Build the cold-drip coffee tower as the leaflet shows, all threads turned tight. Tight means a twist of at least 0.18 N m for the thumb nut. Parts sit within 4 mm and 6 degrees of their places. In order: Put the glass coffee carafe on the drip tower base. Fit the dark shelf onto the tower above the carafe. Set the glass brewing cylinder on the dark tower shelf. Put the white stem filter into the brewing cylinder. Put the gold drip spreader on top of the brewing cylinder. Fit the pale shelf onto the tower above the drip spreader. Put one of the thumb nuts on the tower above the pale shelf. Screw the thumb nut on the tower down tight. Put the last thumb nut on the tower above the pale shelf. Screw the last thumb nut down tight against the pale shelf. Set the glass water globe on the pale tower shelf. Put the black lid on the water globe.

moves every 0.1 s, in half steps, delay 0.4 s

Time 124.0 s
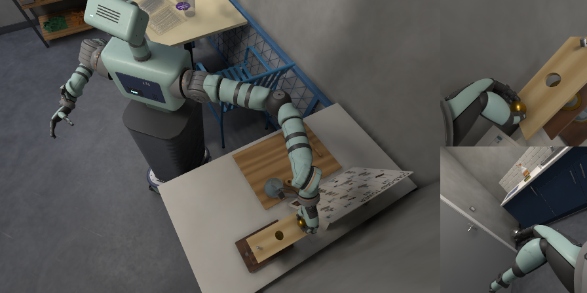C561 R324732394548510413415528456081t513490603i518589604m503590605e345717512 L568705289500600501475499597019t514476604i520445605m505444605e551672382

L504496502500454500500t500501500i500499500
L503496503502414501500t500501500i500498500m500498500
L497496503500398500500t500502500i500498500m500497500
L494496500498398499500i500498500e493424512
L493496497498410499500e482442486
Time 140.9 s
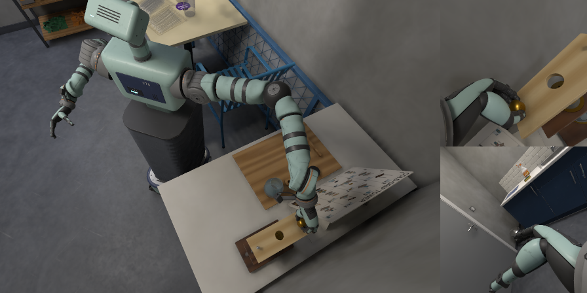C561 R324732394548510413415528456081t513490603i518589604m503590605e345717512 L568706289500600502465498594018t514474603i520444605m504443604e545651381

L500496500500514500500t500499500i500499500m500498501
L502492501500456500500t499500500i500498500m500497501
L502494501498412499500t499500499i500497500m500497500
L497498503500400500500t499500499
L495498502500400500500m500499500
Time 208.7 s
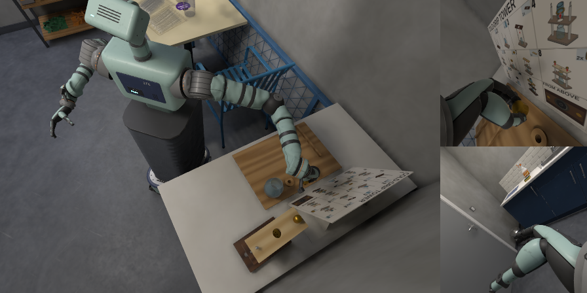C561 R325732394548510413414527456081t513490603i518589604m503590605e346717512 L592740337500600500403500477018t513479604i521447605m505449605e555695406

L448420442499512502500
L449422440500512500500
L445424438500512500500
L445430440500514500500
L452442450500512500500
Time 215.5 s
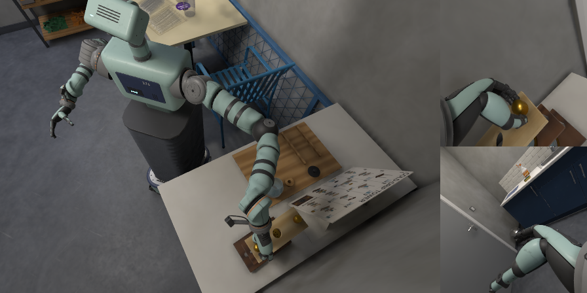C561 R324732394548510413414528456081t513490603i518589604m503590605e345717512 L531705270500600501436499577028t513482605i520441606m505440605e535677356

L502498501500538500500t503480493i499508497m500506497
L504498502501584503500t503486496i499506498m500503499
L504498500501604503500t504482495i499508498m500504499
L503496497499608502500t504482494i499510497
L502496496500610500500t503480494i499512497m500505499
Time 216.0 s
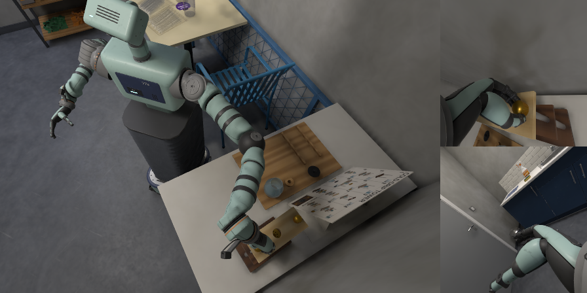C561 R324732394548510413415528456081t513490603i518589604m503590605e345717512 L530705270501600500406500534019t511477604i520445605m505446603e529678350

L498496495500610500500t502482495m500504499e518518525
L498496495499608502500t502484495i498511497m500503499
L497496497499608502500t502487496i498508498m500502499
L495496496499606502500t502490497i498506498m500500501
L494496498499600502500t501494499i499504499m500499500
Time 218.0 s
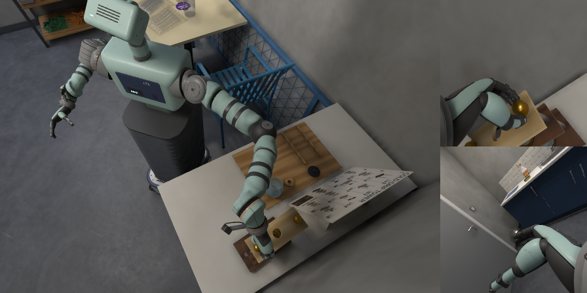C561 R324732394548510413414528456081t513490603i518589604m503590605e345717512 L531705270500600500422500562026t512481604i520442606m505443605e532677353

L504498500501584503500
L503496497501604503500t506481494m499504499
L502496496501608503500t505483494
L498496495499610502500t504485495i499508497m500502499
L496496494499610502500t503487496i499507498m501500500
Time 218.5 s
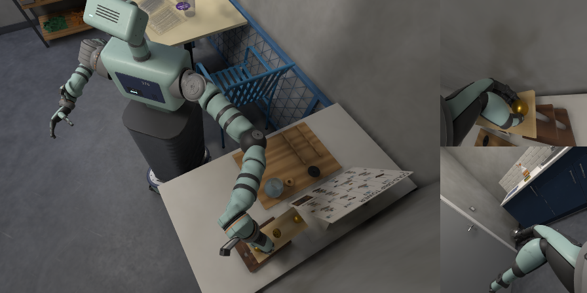C561 R324732394548510413415528456081t513490603i518589604m503590605e345717512 L530705270501600500413500549016t509476603i520445604m505448603e533677354

L496496494499608502500t503489497m501499500
L493494495499606502500t503490497
L493494497500606500500
L493496497500600500500t503487497i499510498m500503500
L489496500499564502500t502485496m500504500
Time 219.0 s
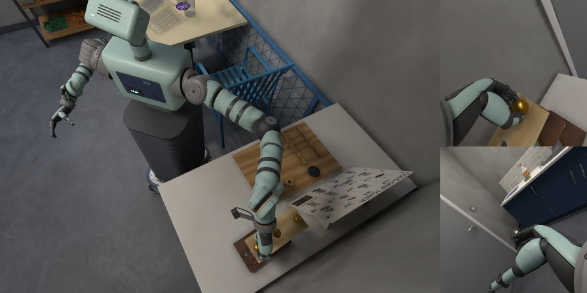C561 R325732394548510413414527456081t513490603i518589604m503590605e345717512 L531705269500600501497499600016t511476604i520444604m505449603e540678362

hold
Li499508498m500502500
Lt504487497i499505499m499500500
Lt503492498i500504499m500500499
L495496507500504500500t501497500i500502500m500501500
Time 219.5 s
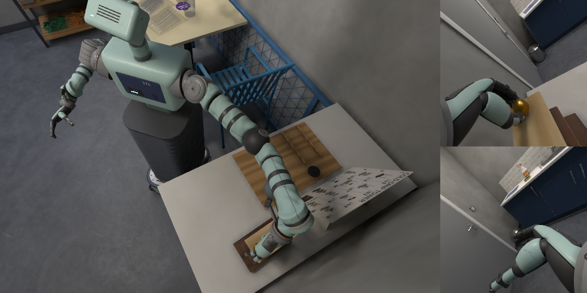C561 R325732394548510413414528456081t513490603i518589604m503590605e345717512 L530705268500600500568500573016t510477604i520446605m505450603e530680351

L496496509500498500500t500501500i500500499m501500500
L497496507502458501500t500502500i500499500m500499500
L499496508502414501500t501502500i500499500m500499500
L498496510500396500500t501502500i500497500m500498500e552492558
L495496507500394500500t501502500i500497500m500498500
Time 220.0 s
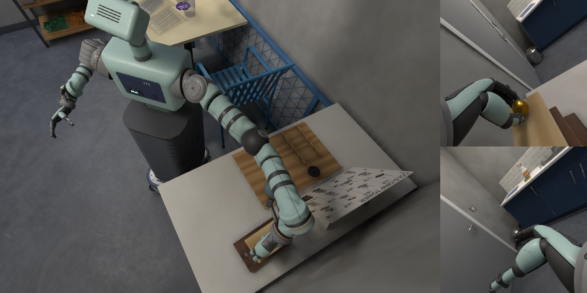C561 R325732394548510413414528456081t513490603i518589604m503590605e345717512 L530705269500600499569500572018t509477604i520445605m505448604e531680352

L497498503499392502500
L497498501499392502500m500501499
L500496500500392500500i500501500
L500494500498392499500t503497500i500502500m500499500
L499494502499390497500t503496500i500501500m500500501
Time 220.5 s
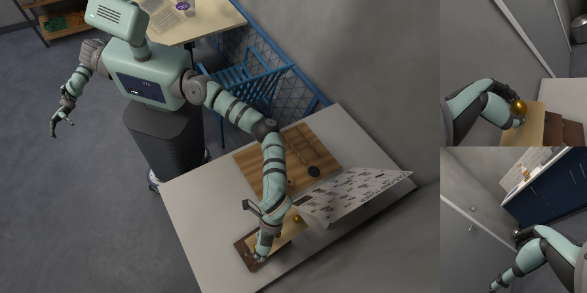C561 R325732394548510413414527456081t513490603i518589604m503590605e345717512 L530705270501600501493499600025t510480604i520442605m506443605e540677363

L497494503499398497500t504484497i499506499m500505499
L497494501499434497500t504472490i498512496m499512495
L500494500499480497500t505466485i498516495m499516493
L502496501500536500500t505474489i499511496m499512495
L503496503500582500500t505478492i499510497m500512496
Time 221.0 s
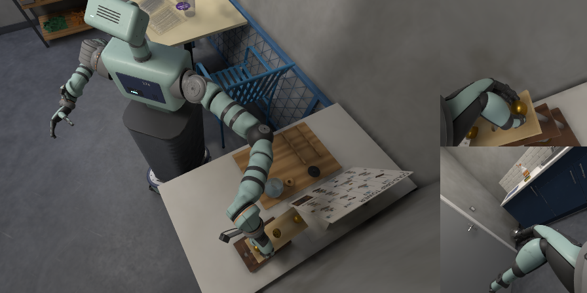C561 R324732394548510413414528456081t513490603i518589604m503590605e346717512 L530705270499600500412499547023t512479604i520442605m506443605e528677349

L503496503500602500500t505480493i499508498m500511496
L502496501500608500500t503483494i499508498m500509497
L500496500499608502500t502486496i499506499m500507498
L498496499499608502500t501489497i499505499m500506498
L498496499500606500500t501491497i499504499m500505498
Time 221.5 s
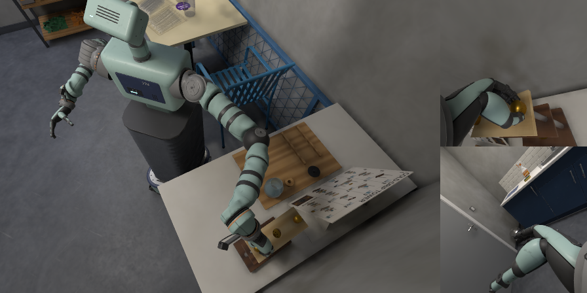C561 R324732394548510413415528456081t513490603i518589604m503590605e345717512 L530705270500600500424500565018t512475604i520445605m505445605e535677356

L498496499500606500500t500492498m500504498
L500494500500608500500t500493498i499503499
L497496501498600499500t500494498m500503499
L495496502498564499500t500498500i500501500m500501500
L497496503500520500500t500501500i501500500m500499500
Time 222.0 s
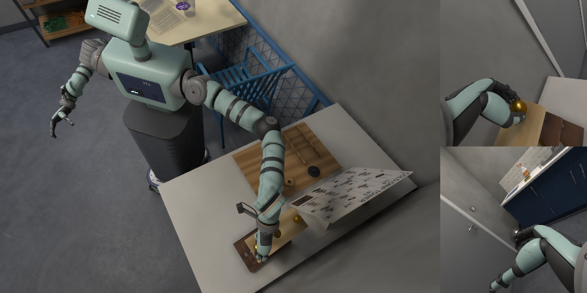C561 R325732394548510413414527456081t513490603i518589604m503590605e345717512 L530705270500600501517499599019t512476604i520444605m505445605e539680361

L498496504501462498500t500501500i500498500m500498500
L500496504502414496500t500501500i500498500m500497500
L500496506501396498500t501501500i500497500m500497500
L496496505498394499500
L495496502498394499500m500498500
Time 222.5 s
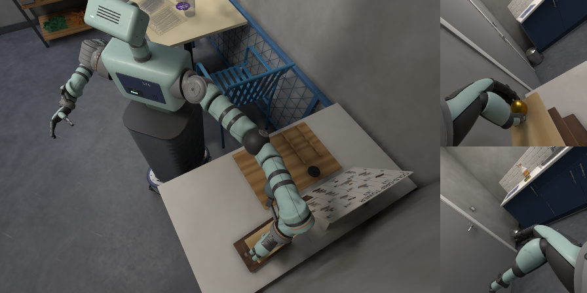C561 R324732394548510413415528456081t513490603i518589604m503590605e345717512 L530705269499600500565500576022t512479604i520443605m505445605e534681355

L498496499499394502500t500501500i500501500
L498496499499392502500i500501500
L498496499498392499500t500497500i500502500m500502500
L500496500499392497500t500499500i499500500m500499500
L499494502501400498500t501490498i499504499m500504499
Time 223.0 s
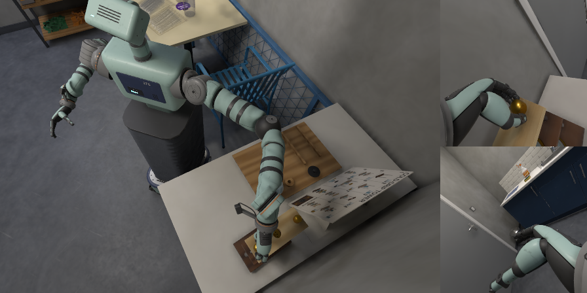C561 R325732394548510413414527456081t513490603i518589604m503590605e346717512 L530705270501600501473499596026t513480604i520440605m505442605e540675362

L497494501501436498500t502478493i499510498m500509497
L497496501500482500500t504466485i498516495m500515494
L501498503502538501500
L505498504502584501500i498515495m499514494
L505498504501604503500t505472488i498514496m499513495
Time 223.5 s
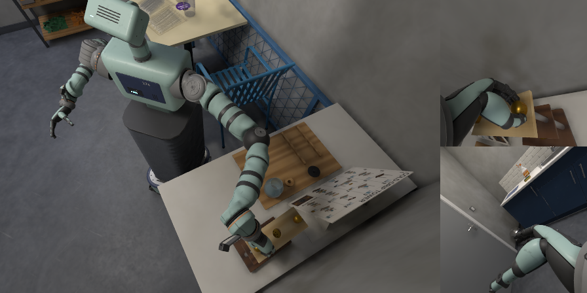C561 R324732394548510413414528456081t513490603i518589604m503590605e346717512 L530705269500600500406500533022t512478604i519443605m505443604e526676348

L504498502501608503500t504475490i499512496m499511496
L502498501500610500500t503479492i499510497m500509497
L500498500500610500500t501482494i499509498m501507498
L500496500501608503500t500486495i499507498m501505498
L500496500499608502500t500488497i499506499m501504499
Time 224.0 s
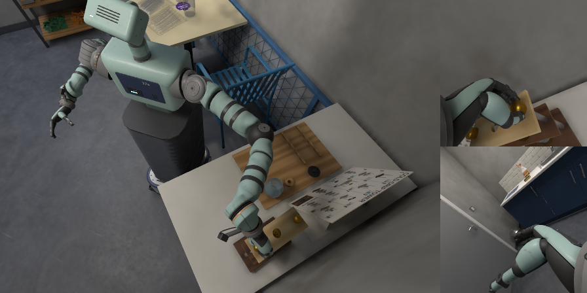C561 R324732394548510413415528456081t513490603i518589604m503590605e345717512 L530705270500600501439500579017t513475604i520444605m504445604e538675359

L500496500499606502500t500490498i499505499m500504499
L500496500499600502500t500493498i499504499m500503499
L497498501500566500500t500497499i500502499m500501499
L496498500500518500500t499500500i500500499m500499500
L499496502501460498500t500500499i500498500
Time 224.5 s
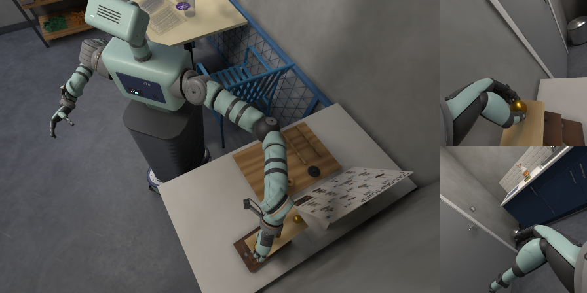C561 R325732394548510413414527456081t513490603i518589604m503590605e345717512 L530705270501600501536499593019t514475604i520444605m505445604e537680358

L501496503501414498500t500500499i500497500m500497500
L498496504500398500500t500501499i500497500m500497500e547486559
L497496503497396501500i500498500m500498500
L497496501497394501500t500501500m500500501
L497498501499392502500t500502500
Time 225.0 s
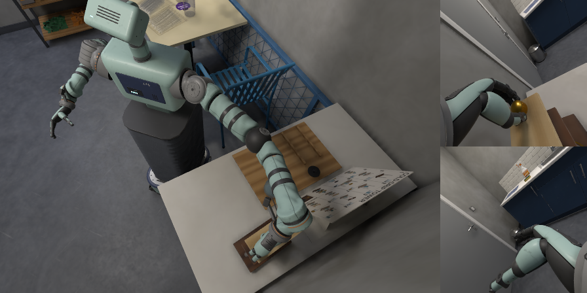C561 R324732394548510413415528456081t513490603i518589604m503590605e345717512 L530705269501600501550499586022t513478604i520443605m505444604e538679359

L498496499500392500500m500500501
L498496499500392500500t499499501i500501500m500502500
L497496501500394500500t499498501i500504500m500503500
L497494501501400498500
L497494501501436498500t500501500i500504500
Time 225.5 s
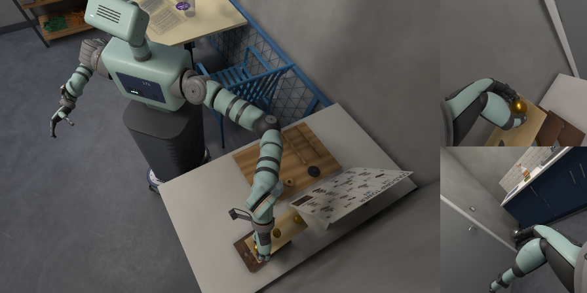C561 R324732394548510413414528456081t513490603i518589604m503590605e346717512 L530706270500600501453499588025t513479603i520440605m505442605e538675359

L497496501501482498500t501494499i499501500m500502499
L500498504500538500500t502483495i499505498m500507497
L502498505500584500500m500508497
L502496505500602500500t501488497i500503499m500506498
L501496503501608503500t500487496i499504499m500507497
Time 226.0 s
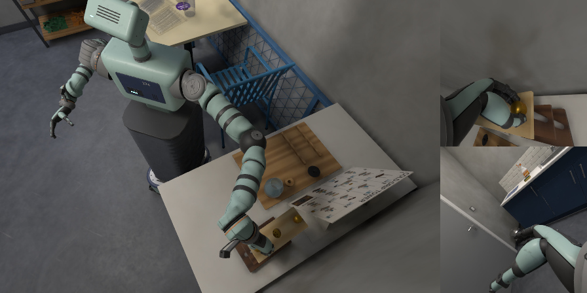C561 R324732394548510413415528456081t513490603i518589604m503590605e345717512 L530705269500600500404500529023t512479604i520444605m505444605e526676348

L500496500501610503500t499485496i499506499m500508497
L500494500499608502500t499483494i499508498m500510496
L499494502499608502500t499481493i499508498
L502494501499608502500t500480493i499508498m500511496
L502494501499606502500t500482494m500510496
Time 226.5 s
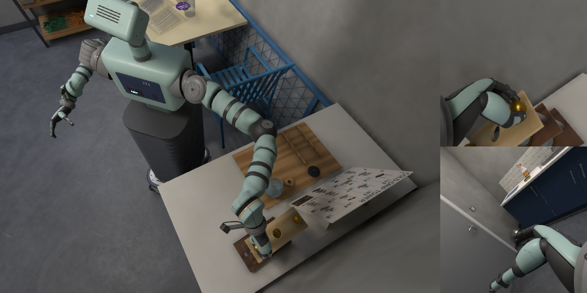C561 R324732394548510413415528456081t513490603i518589604m503590605e345717512 L530706270500600501457499590019t514476604i520444604m505445605e540675362

L500494500497598501500t499483494i499507498
L497496501497562501500t498485495m499509497
L497496501500522500500t497487496i499506498m499508497
L499494502t498488496i499505498m499507497
L499494502500500500500i499504499
